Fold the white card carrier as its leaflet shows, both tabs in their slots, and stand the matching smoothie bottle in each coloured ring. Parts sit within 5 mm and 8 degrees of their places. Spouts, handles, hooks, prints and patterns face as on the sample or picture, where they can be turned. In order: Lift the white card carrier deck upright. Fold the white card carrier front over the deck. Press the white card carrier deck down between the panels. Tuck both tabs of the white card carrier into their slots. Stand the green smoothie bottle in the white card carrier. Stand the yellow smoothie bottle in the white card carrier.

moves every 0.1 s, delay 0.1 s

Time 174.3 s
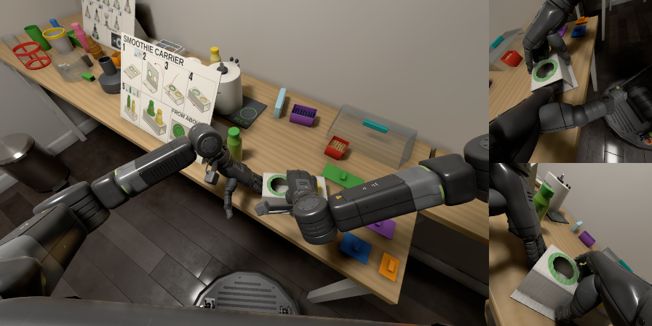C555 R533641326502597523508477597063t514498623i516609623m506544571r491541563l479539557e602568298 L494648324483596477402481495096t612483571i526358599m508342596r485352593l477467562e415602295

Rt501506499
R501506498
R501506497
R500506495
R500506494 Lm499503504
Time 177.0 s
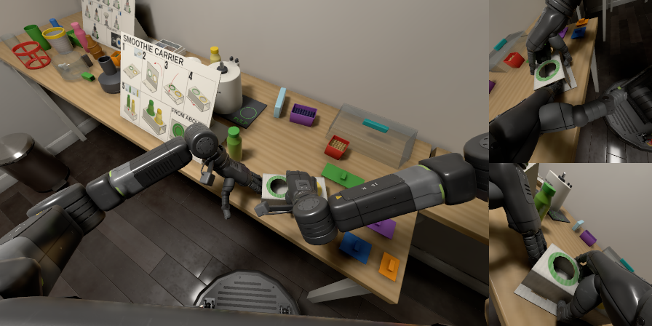C555 R533642325501598520508480598058t516504620i516611621m506544568r491541563l479539557e602568298 L492647324485596478402483494096t612483571i526357598m507346601r482356598l477467562e411602293

R502506501497500500500t500500503 L484495502m499497496
R502500500t500494503i500497501m500500503r500500501l500500501 L483490502500500505500m497501500r501500500
R502493500t500484500i500495502r500500502 L483483502500500509500r500500499
R501482500t501485499i499495502m500499505l500500502e502486501 L489471503499502511500
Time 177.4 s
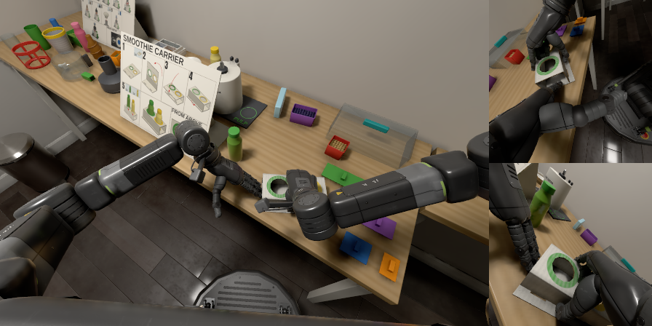C555 R533641325501598518508482598061t516501623i516609622m506544570r491541563l479539558e603567298 L486645324482596477402480494096t612483571i526357598m506346602r483355598l477467562e408600293

R501470500499500500500t500491499e505479501 L494459503497504511500
R504462502497500500500t500498500i500502499r500500501e509472498 L490452499497504506500
R508461505493500500500e514467494 L484455495498502500500
R512460508489500501500e519463488 L486471495499501497500
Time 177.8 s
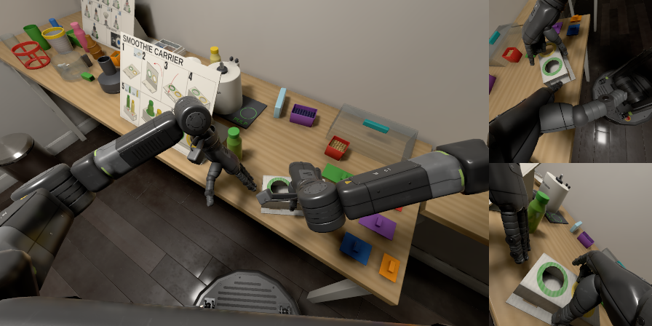C555 R534631325501599515508484598072t516487622i515604624m506543574r491541565l478539559e605559297 L481630324468592476406467499096t612483571i526357598m504350606r483358601l477467562e409592299

R514464510487500501500i500503499e520464485 L494489497
R511477507491500501500e514478488
hold
R501499499
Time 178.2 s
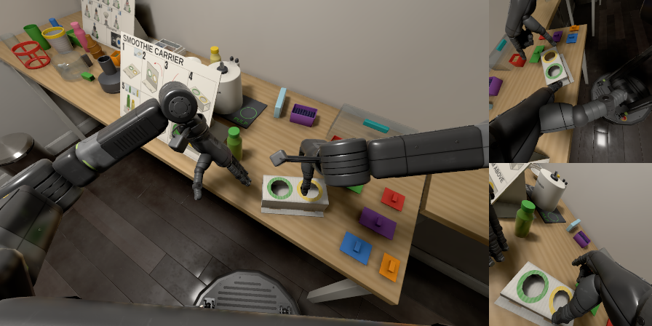C555 R539617329500600501508499600071t516488623i515603625m506543574r491541566l478539559e612546292 L478623324471592475405470500096t612483571i526357598m504350606r483358601l477467562e405590299

hold
hold
hold
hold
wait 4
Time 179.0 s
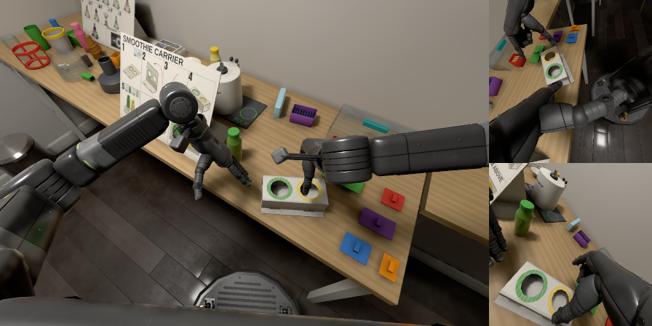C555 R539618329500600500508500600071t516488623i515604624m506543574r491541566l478539559e612546292 L478623324471592475405470500096t612483571i526356597m504350606r483358601l477467562e405590299

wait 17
Lr500499499
Lt498503505i500501501
Lt481515525i498511511m500502501r500498498l500501502
Lt453524543i496522519m500519513r502511509l500501518
Lt422524544i496530521m500535517r503522516l496476543
Lt422515528i497520512m500538514r504527517l494441541
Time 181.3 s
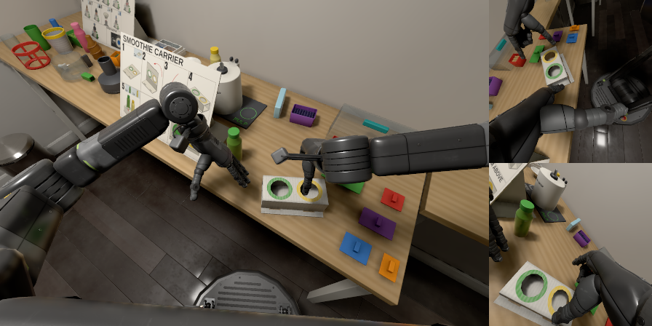C555 R539618329500600500508500600071t516488623i515604624m506543574r491541566l478539559e612546292 L478623324471592475405470500096t595498595i524369610m504354611r483358602l478469567e405590299

Lt446505511i498515507m500523506r503524512l494432522
Lt476501502m500512502r502516507l500448498
Lt493500500r501509503l501481494
Lt498500500l501492496
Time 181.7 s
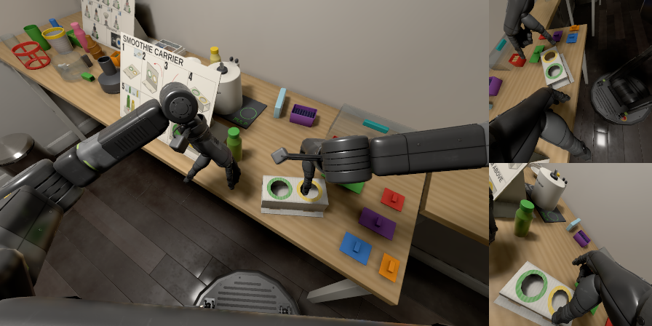C555 R539618329500600500508500600071t516488623i515604624m506543574r491541566l478539559e612546292 L478623324471592475405470500096t517512623i521396625m504391625r487389620l471403606e405590299

hold
R503499499 L500495500501500500500t499493501i500502500m500503500r500504500l500503502
R518497498 L502479504502498499500t499488501i500508500m500509500r500509500l501509504
R533496497 L504465509503495498500t499489501i500510500m500512500r500512500l501509504
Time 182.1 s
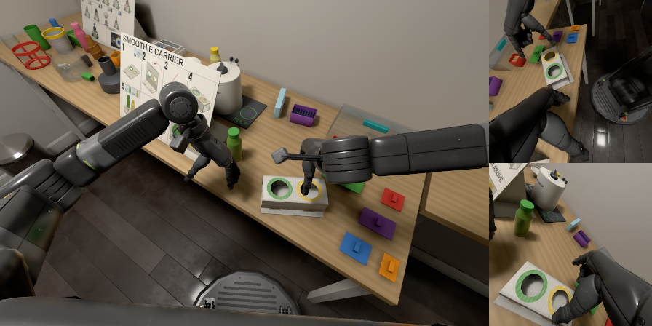C555 R539618328500600500508500600071t516488623i515604624m506543574r491541566l478539559e613546292 L478623324471592475405470500096t516511623i521398625m504394625r488394621l472397603e406590299

R542495496500500500500 L507461517505492497500t500488500m500512500r500512500l500507503
R542495496e530496459 L509469522506490497500t500488500i501508499m499512500r500512500l500508502
R541495497e527495458 L509481527507488496500t500489500i500510500m499512500r500512500l500509502
R541496497 L509490529507487495500i500505500m500505500r500505500
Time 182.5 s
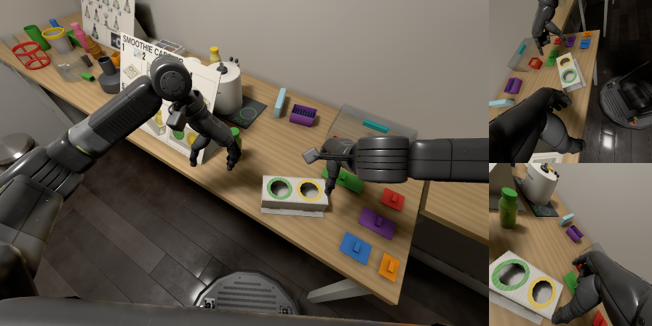C555 R556616327500600500508500600071t516488623i515604624m506543574r491541566l479539559e627545273 L481608332477595479404474486067t515493624i521411625m504411625r488411621l472411609e407584304

R540496497 L509496529507487495500i500505500m500505500r500505500
R541495497 L510498529508487495500t500496500i500502500m500501500
R541495497500499500500 L510499529508487495500t501488499i500506500m500503500
R540495496 L510499528508487495500t500498500i500502500m500501500
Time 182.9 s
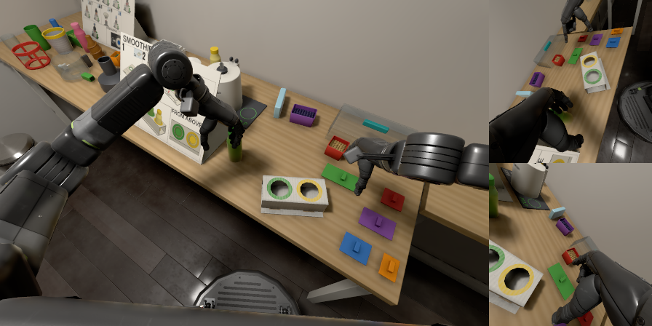C555 R572615327500600500508500600071t516488623i515604624m506543574r491541566l479539559e633546259 L485607343486598485407482468057t515488624i521417625m504416625r488416621l472415609e409584305

R540494497 L509500529508487495500t500503500i501500500
R540494497 L509502529508487495500i500498500
R541495497 L509508529508487495500
R537496497 L509511525507489495500
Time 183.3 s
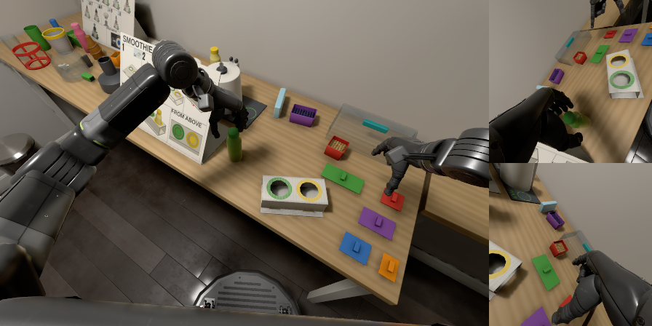C555 R591613325500600500507500600071t516488623i515604624m506543574r491541566l479539559e637549238 L490608358496600495415494448055t515488624i521418625m504417625r488417621l472415609e413586306

R521497498 L505508514505494497500
R507498499 L500503505
R499498500
hold
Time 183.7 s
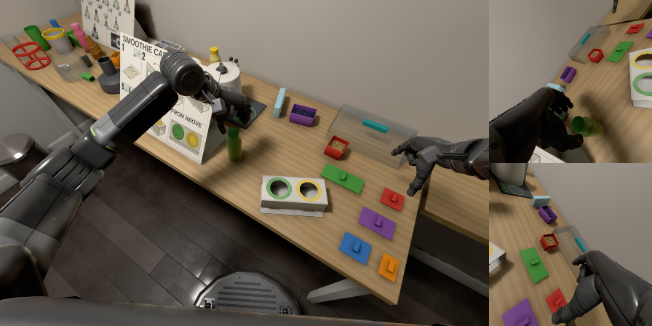C555 R599612325500600500507500600071t516488623i515604624m506543574r491541566l479539559e637549234 L492611363500600500419500441055t515488624i521418625m504417625r488417621l472415609e414588305

hold
hold
hold
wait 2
L499506500t500499500i500501500m500501500r500501500l500501500
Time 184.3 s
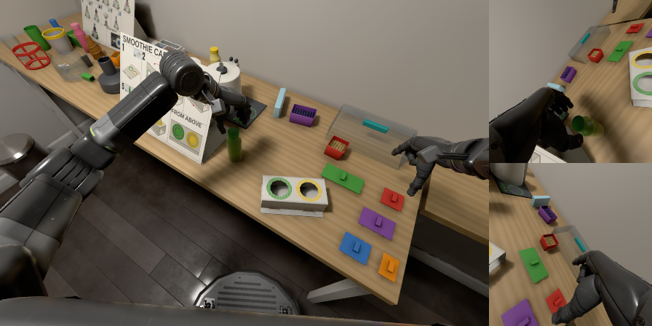C555 R599612325500600500507500600071t516488623i515604624m506543574r491541566l479539559e637549234 L492611363500600501419500442055t515488624i521418625m504417625r488417621l472415609e414588305

L499514500t500493500i500507500m500507500r500507500l500507500
L499519499t500488500i500512500m500512500r500512500l500512500
L499517499t500488500i500512500m500512500r500512500l500512500
L499510499t500489500i500513500m500512500r500512500l500511500
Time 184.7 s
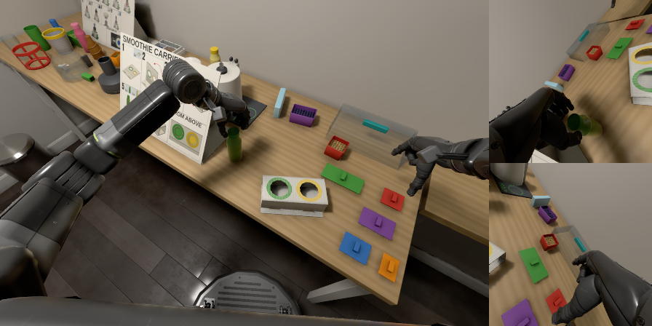C555 R599612325500600500507500600071t516488623i515604624m506543574r491541566l479539559e637549234 L492617363500600500419500442035t515479624i521428626m504428626r488428622l472426609e414591303

L499503499t500491500i500506500m500506500r500505500l500505500
Lt500504500i500501500m500506500r500505500l500505500
Lt501495499i500503499m500501499r500505500l500505500
Lt502485495i500509497m500503498
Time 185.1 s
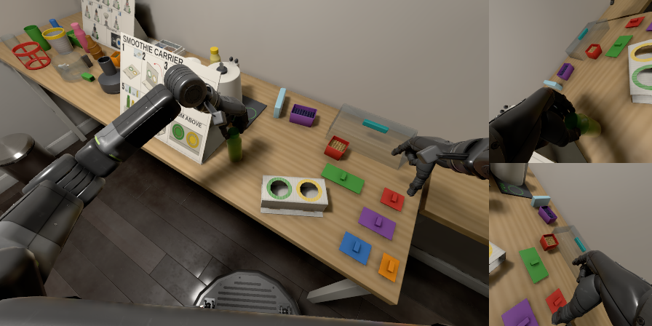C555 R599612325500600500507500600071t516488623i515604624m506543574r491541566l479539559e637549234 L492618363500600501419500442030t515478625i521432626m504433626r488434622l472432609e414591303

Lt502474492i500513496m500504498
Lt502474492i499514496m500506498
Li499515496m501508498r500501500l500501500
hold
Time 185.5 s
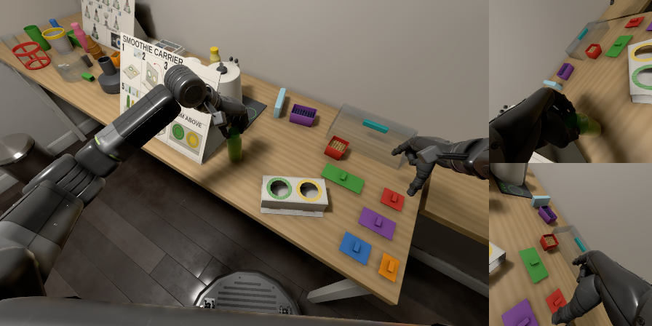C555 R599612325500600500507500600071t516488623i515604624m506543574r491541566l479539559e637549234 L492618363500600501419500442027t515474624i521432625m503432625r488438622l472436609e414591303

Lm501508497
hold
hold
hold
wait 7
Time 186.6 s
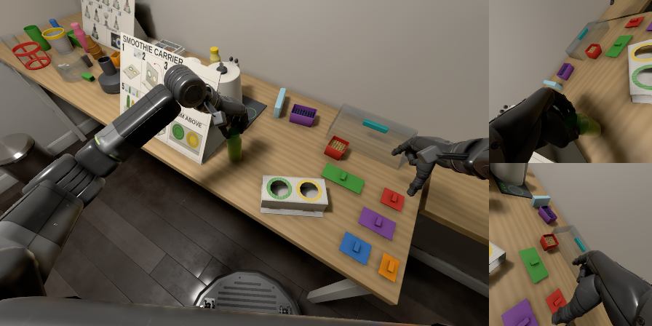C555 R599612325500600500507500600071t516488623i515604624m506543574r491541566l479539559e637549234 L492618363500600501419500442027t515474624i521433626m504433625r488439622l472437609e414591303

hold
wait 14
L500484499t504476492i499516495
L501468498
L505454494
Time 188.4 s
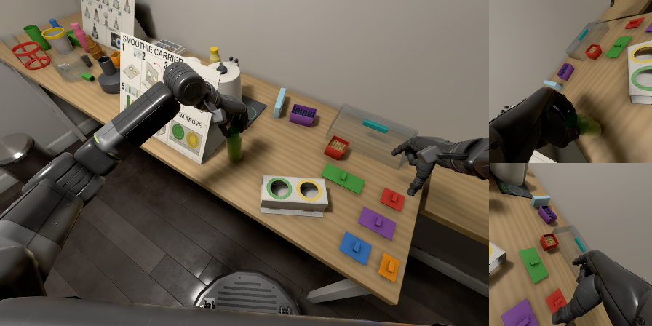C555 R599612325500600500507500600071t516488623i515604624m506543574r491541566l479539559e638549234 L493615363500600500419500442027t515474624i521432626m504433625r488439622l472437609e414591303

L510453487500499500500
L521461475
L530477465t502477493
L535490459
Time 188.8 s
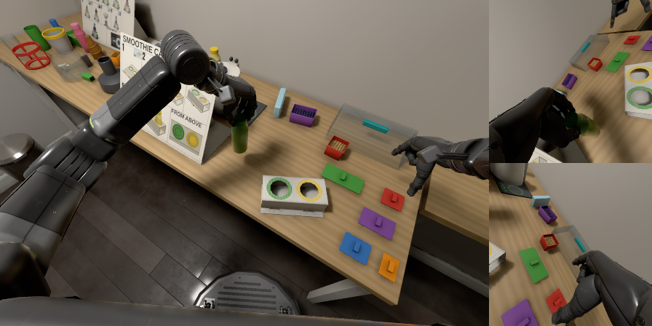C555 R599612325500600500507500600071t516488623i515604624m506543574r491541566l479539559e638549234 L499599356500600500419500441026t516474624i521432626m504433625r488439622l472437609e416584308

L537495456
L537499456
L537500457499500500500e528503506
L536505458
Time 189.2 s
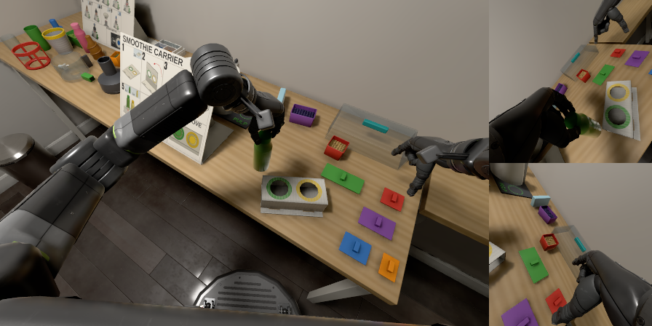C555 R599612325500600500507500600071t516488623i515604624m506543574r491541566l479539559e637549234 L516598336500600500419500441026t516474624i521432626m504433625r488439622l472437609e428587311

L532509462
L519507476
L506501491
hold
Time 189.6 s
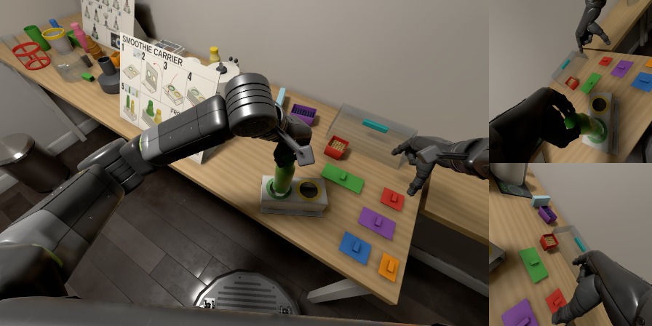C555 R598612325500600500507500600071t516488623i515604624m506543574r491541566l479539559e637549234 L525600325499600500419499441026t516474624i521432626m504433625r488439622l472437609e436589311

hold
hold
hold
Lt501477493
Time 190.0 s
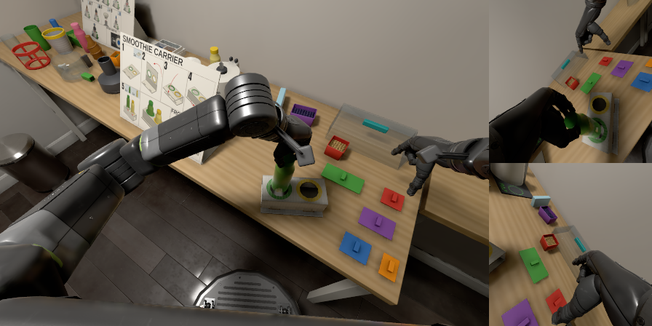C555 R598612325500600500507500600071t516488623i515604624m506543574r491541566l479539559e637549234 L525600326500600500419499441026t516474624i521432626m504433625r488439622l472437609e436589311

hold
hold
hold
hold
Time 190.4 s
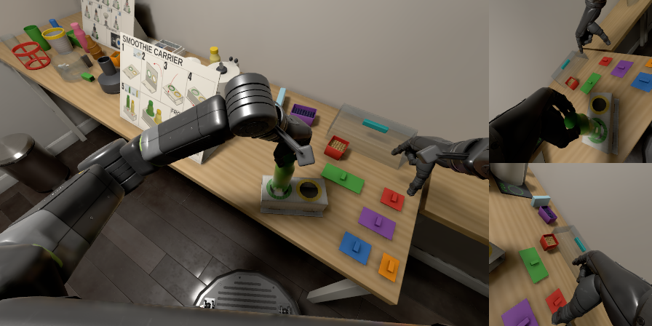C555 R598612325500600500507500600071t516488623i515604624m506543574r491541566l479539559e637549234 L525600326500600500419499441027t515474624i521433626m504433625r488439622l472437609e436589311

hold
hold
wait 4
L499500499
L499505499
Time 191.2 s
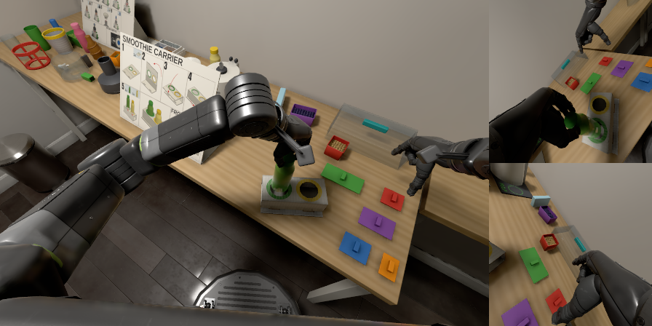C555 R598612325500600500507500600071t516488623i515604624m506543574r491541566l479539559e637549234 L525600326500600500419499441027t515474624i521433626m504433625r488439622l472437609e436589311

L499510498
L499516498
L500520499
L499525500
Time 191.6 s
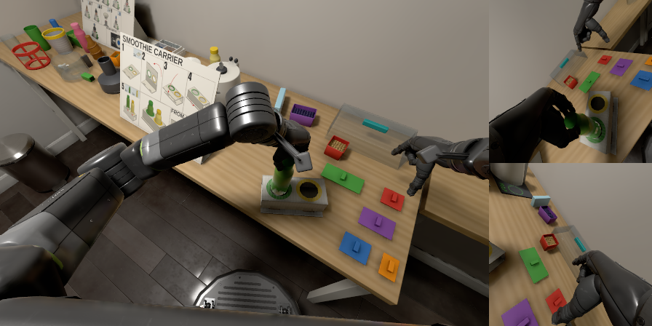C555 R598612325500600500507500600071t516488623i515604624m506543574r491541566l479539559e637549234 L525605325500600500419499441027t515474624i521433626m504433625r488439622l472437609e435591310

L499527499
L499523499
L499516499
L499508499
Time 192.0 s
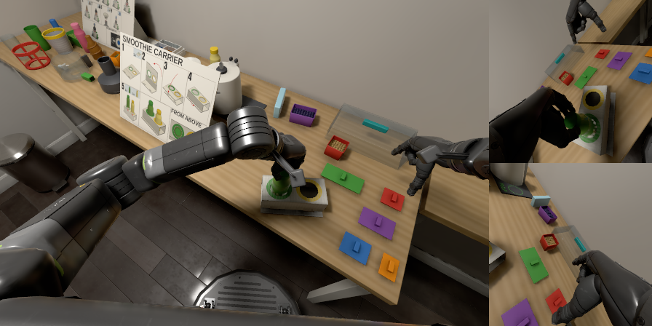C555 R598612325500600500507500600071t516488623i515604624m506543574r491541566l479539559e637549234 L525616325499600500419499441027t515474624i521433626m504433625r488439622l472437609e432596306

hold
hold
hold
hold
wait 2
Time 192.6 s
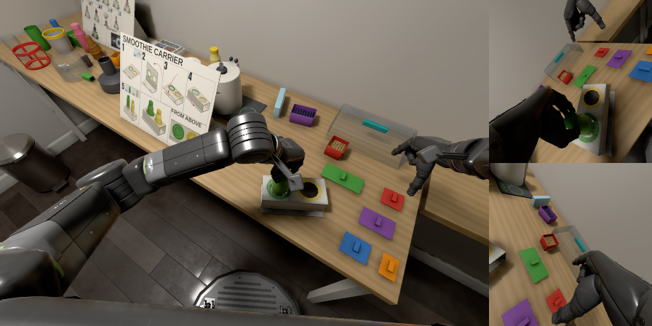C555 R599612325500600500507500600071t516488623i515604624m506543574r491541566l479539559e637549234 L525617325500600500419500441027t515474624i521433626m504433625r488439622l472437609e432597305

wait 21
L499499500t501479494i499515496
Lt500490498i500507498m500503499
Lt500501500i500499500m500499500
L499496500r500499500l500499500
L499485500t500501500i500498500m500498500r500498500l500498500
L498471499t500501500i500498500m500498500r500497500l500496500
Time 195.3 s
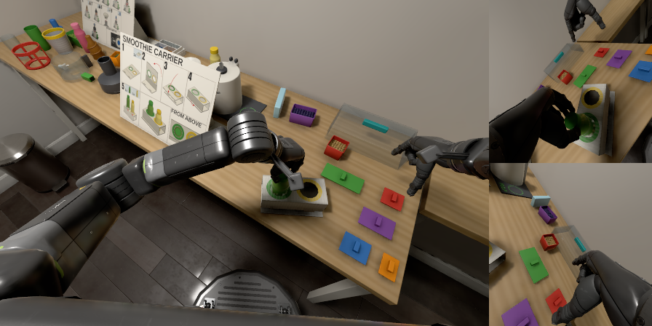C555 R599612325500600500507500600071t516488623i515604624m506543574r491541566l479539559e637549234 L525617325499600500419499441030t515477624i521431626m504431625r488439622l472436609e432597305

L494459496t500503500i500496500m500496500r500495500l500495500
L489453494t500508500i500491500m500491500r500489500l500487500
L485449492t500512500i500488500m500488500r500483500l500485500
L483447491r500484500l501487500
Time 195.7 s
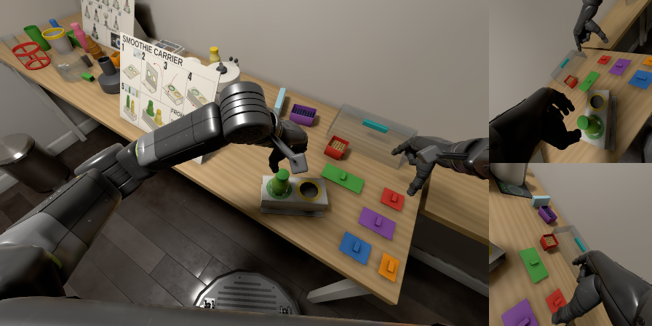C555 R598612325500600500507500600071t516488623i515604624m506543574r491541566l479539559e637549234 L522600323500600500419500441041t515481624i521425626m504425625r488430622l472427610e434591310

L482447491l501492500e500467516
L483450491t500502500l500496500e494458517
L489467494e493468512
L495487498
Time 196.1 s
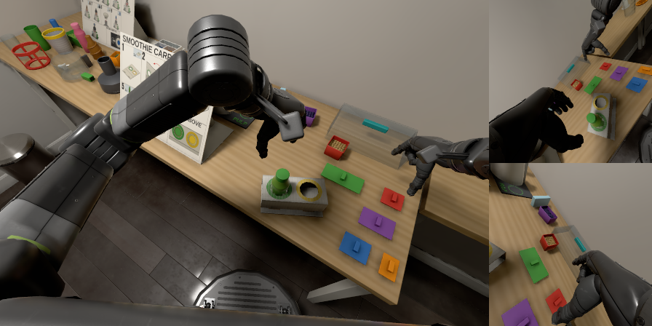C555 R598612325500600500507500600071t516488623i515604624m506543574r491541566l479539559e637549234 L516579320500600500419500441056t515489624i521418626m504418625r488417622l472416610e433577316

hold
hold
hold
hold
hold
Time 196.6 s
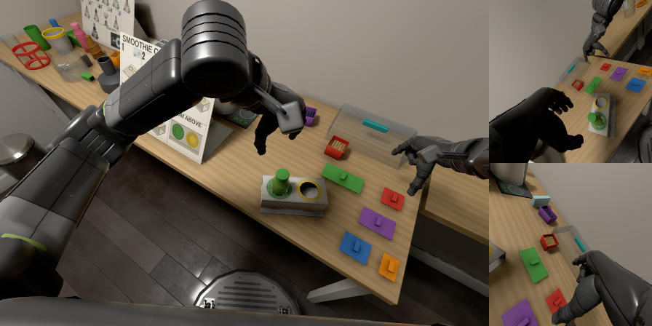C555 R599612325500600500507500600071t516488623i515604624m506543574r491541566l479539559e637549234 L516578320500600500419499441056t515489624i521418626m504418625r488417622l472416610e432574317

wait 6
L497500501
L494501504501500502500e496496500
L489504511501500505500e489489501
L482505519501500508500e482481502
L473507526501499510500e475476501
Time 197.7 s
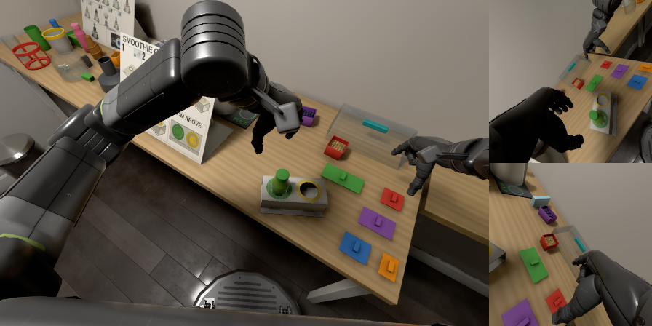C555 R598612325500600500507500600071t516488623i515604624m506543574r491541566l479539559e637549234 L513579323495600501419496441056t515489624i521418626m504418625r488417622l472416610e427570318

L463506533502497512500e468471498
L453504539502496512500e463466494
L442501544501494512500e457461489
L431497547499492511500e453459483
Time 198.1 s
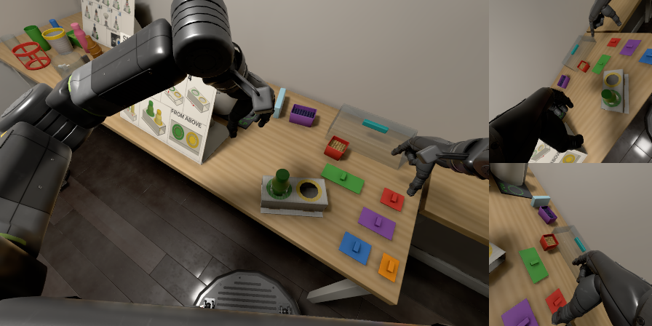C555 R598612325500600500507500600071t516488623i515604624m506543574r491541566l479539559e637549234 L499582335480598502423486438056t515489624i521418626m504418625r488417622l472416610e417561316

L419490547499490510500e453459477
L411484543499488506500e453463470
L403480537500486503500e452465463
L398477530501484499500e454470456
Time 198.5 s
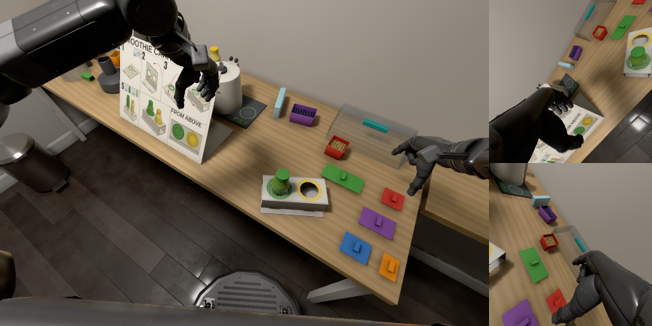C555 R599612325500600500507500600071t516488623i515604624m506543574r491541566l479539559e637549234 L467578354467594497435475429056t515489624i521418626m504418625r488417622l472416610e397544307

R499499499 L396477521501484495500e458477453
L396477513502484492500e461485450
L399480504504485491500e466491450
L407484496505485490500e471498452
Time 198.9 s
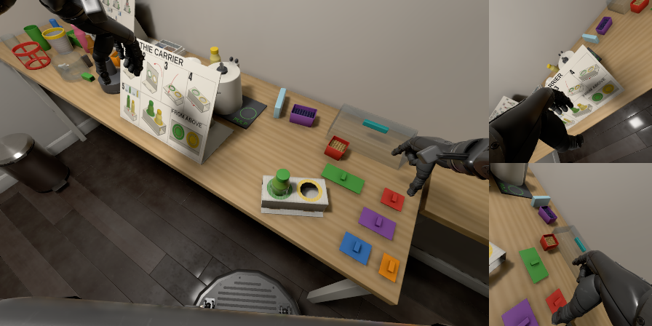C555 R599612325500600500507500600071t516488623i515604624m506543574r491541566l479539559e638549234 L425570364474596491451479415056t515489624i521418626m504418625r488417622l472416610e380534288

L417490491506487489500e476505456
L429495488506489490500e481509461
L441498488505490491500e486510468
L454500489504492493500e490510474
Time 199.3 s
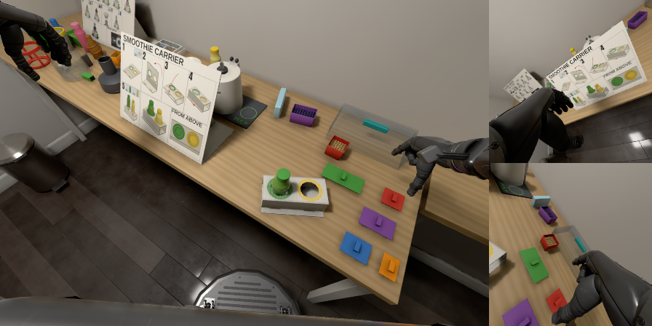C555 R599612325500600500507500600071t516488623i515604624m506543574r491541566l479539559e638549234 L391565362491599495466492406056t515489624i521418626m504418625r488417622l472416610e369536270

L467502491503494495500e494507482
L481502495502497497500
L492500498
hold
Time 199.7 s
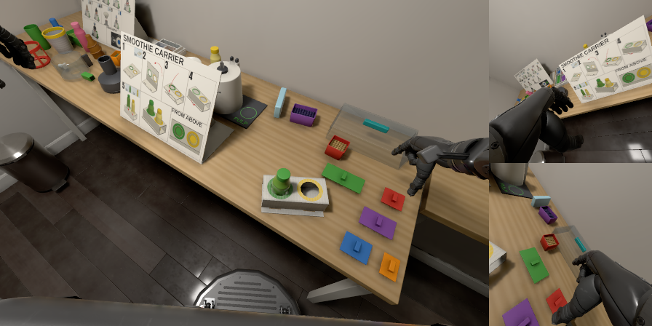C555 R599611325500600500507500600071t516488623i515604624m506543574r491541566l479539559e638549234 L376566358500600499474499403056t515489624i521418626m504418625r488417622l472416610e366538262

L501499500500499500500
hold
hold
hold
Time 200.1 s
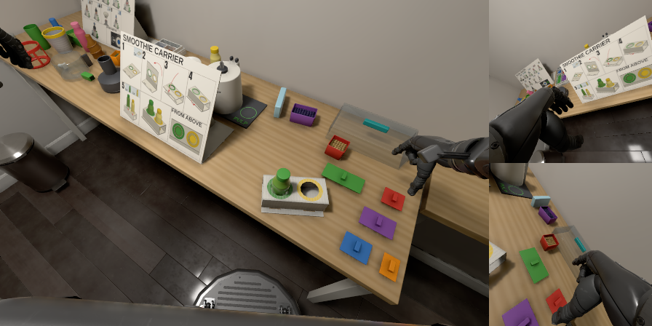C555 R599611325500600500507500600071t516488623i515604624m506543574r491541566l479539559e638549234 L376565358500600500475500403056t515489624i521418626m504418625r488417622l472416610e366539261

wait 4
B501502498
B502507491
B504514481
B506521469
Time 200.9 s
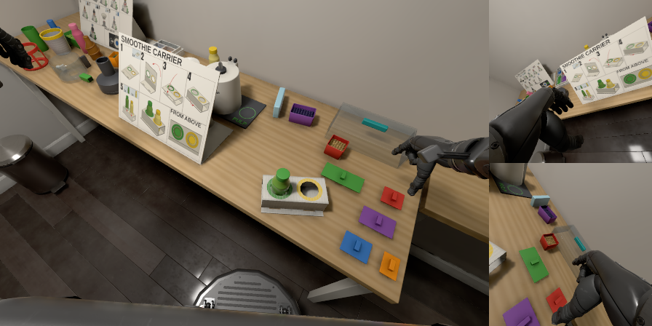C555 R599612325500600500507500600071t516488623i515604624m506543574r491541566l479539559e638549235 L376565358500600500475500403056t515489624i521418626m504418625r488417622l472416610e366539260

L496502502 B508529460
B510535451
B512541443
B514546435
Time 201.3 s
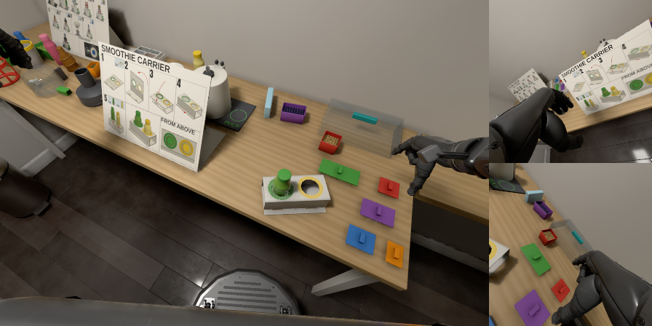C555 R599611325500600500507500600071t516488623i515604624m506543574r491541566l479539559e638549234 L375565358500600500475500403056t515489624i521418626m504418625r488417622l472416610e366539262

B516551429
B518554423
B519557418
B519557418
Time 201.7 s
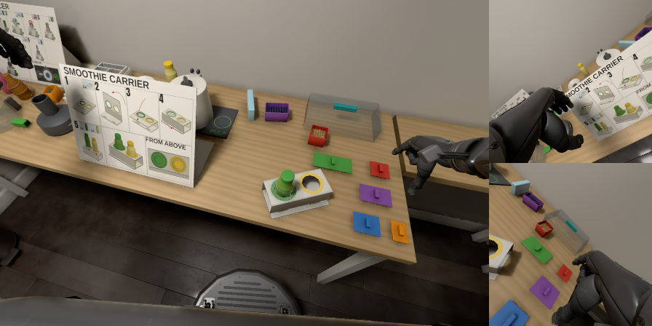C555 R599611325500600500507500600071t516488623i515604624m506543574r491541566l479539559e638549234 L376565358500600500475500403056t515489624i521418626m504418625r488417622l472416610e366539262

B519559416
B520559416
B519559417
B519556421
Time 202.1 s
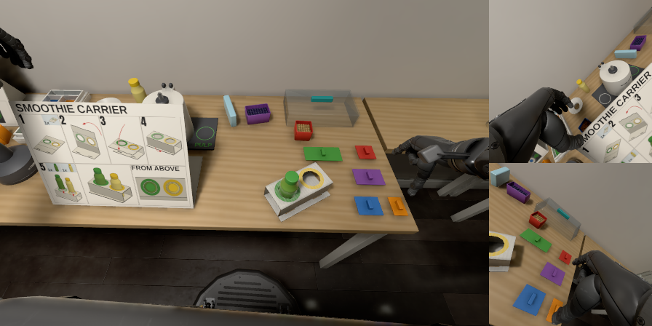C555 R599611325500600500507500600071t516488623i515604624m506543574r491541566l479539559e641549238 L376565358500600500475500403056t515489624i521418626m504418625r488417622l472416610e368539257

B517553425
B516549430
B514545436
B512539444
